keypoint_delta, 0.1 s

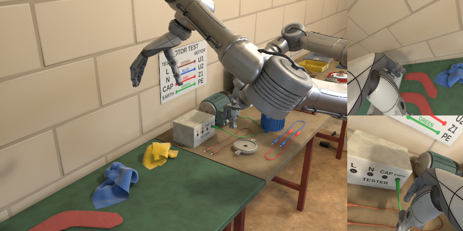R 247 744 1517, -11 99 -6, -43 1 90, 9, tips 17 33 122, 18 69 123, 7 47 80, -11 44 71. L -51 322 964, 0 100 0, 100 0 -7, 104, tips 9 10 133, 25 -112 135, 6 -113 135, -11 -113 131. Camera 833, -1 41 91, 100 2 0

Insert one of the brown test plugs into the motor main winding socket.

R479517467506500504501499491t500499500i500500500m500500499r500500500 L501500500
